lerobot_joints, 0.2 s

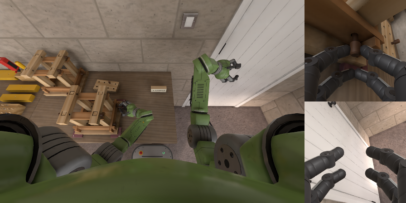R joints 4 -20 70 70 -25 -107 -146, 513 -442 349, 22 -88 -43, -87 3 -50, 30, tips 18 -23 147, 18 23 146, -18 23 147, -18 -23 146. L joints -33 -30 54 47 -34 -100 -79, 445 227 49, 47 77 -44, 70 -3 71, 10, tips 19 13 146, 18 -13 146, -18 -6 143, -18 5 143. Torso joints 794. Base. Head 0 63. Camera 96 -1 820, 45 0 -89, 0 -100 0
{"right_j1.pos": 3.7, "right_j2.pos": -20.0, "right_j3.pos": 69.6, "right_j4.pos": 69.8, "right_j5.pos": -25.3, "right_j6.pos": -107.2, "right_j7.pos": -146.1, "right_grip.pos": 24, "right_thumb_x.pos": 18.4, "right_thumb_y.pos": -23.0, "right_thumb_z.pos": 146.5, "right_index_x.pos": 18.4, "right_index_y.pos": 23.1, "right_index_z.pos": 146.5, "right_middle_x.pos": -18.4, "right_middle_y.pos": 22.7, "right_middle_z.pos": 146.6, "right_ring_x.pos": -18.4, "right_ring_y.pos": -22.8, "right_ring_z.pos": 146.2, "left_j1.pos": -33.4, "left_j2.pos": -29.6, "left_j3.pos": 53.5, "left_j4.pos": 46.8, "left_j5.pos": -33.8, "left_j6.pos": -100.3, "left_j7.pos": -78.8, "left_grip.pos": 8, "left_thumb_x.pos": 18.9, "left_thumb_y.pos": 12.6, "left_thumb_z.pos": 146.2, "left_index_x.pos": 18.4, "left_index_y.pos": -13.3, "left_index_z.pos": 146.2, "left_middle_x.pos": -18.4, "left_middle_y.pos": -5.9, "left_middle_z.pos": 142.7, "left_ring_x.pos": -18.4, "left_ring_y.pos": 5.5, "left_ring_z.pos": 142.7, "t1.pos": 793.6, "forward.pos": 0.0, "left.pos": 0.0, "turn_left.pos": 0.0, "pan.pos": 0.0, "tilt.pos": 63.0}

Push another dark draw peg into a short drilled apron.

{"right_j1.pos": 3.7, "right_j2.pos": -20.0, "right_j3.pos": 69.6, "right_j4.pos": 69.8, "right_j5.pos": -25.3, "right_j6.pos": -107.2, "right_j7.pos": -146.1, "right_grip.pos": 24, "right_thumb_x.pos": 18.4, "right_thumb_y.pos": -22.6, "right_thumb_z.pos": 147.1, "right_index_x.pos": 18.4, "right_index_y.pos": 23.0, "right_index_z.pos": 146.5, "right_middle_x.pos": -18.4, "right_middle_y.pos": 22.5, "right_middle_z.pos": 146.3, "right_ring_x.pos": -18.4, "right_ring_y.pos": -22.3, "right_ring_z.pos": 146.2, "left_j1.pos": -32.5, "left_j2.pos": -30.2, "left_j3.pos": 53.6, "left_j4.pos": 47.3, "left_j5.pos": -34.7, "left_j6.pos": -99.2, "left_j7.pos": -79.5, "left_grip.pos": 0, "left_thumb_x.pos": 18.8, "left_thumb_y.pos": -1.1, "left_thumb_z.pos": 140.3, "left_index_x.pos": 18.4, "left_index_y.pos": 6.5, "left_index_z.pos": 137.3, "left_middle_x.pos": -18.4, "left_middle_y.pos": 4.0, "left_middle_z.pos": 138.1, "left_ring_x.pos": -18.4, "left_ring_y.pos": -3.5, "left_ring_z.pos": 138.2, "t1.pos": 793.6, "forward.pos": 0.0, "left.pos": 0.0, "turn_left.pos": 0.0, "pan.pos": 0.0, "tilt.pos": 63.0}
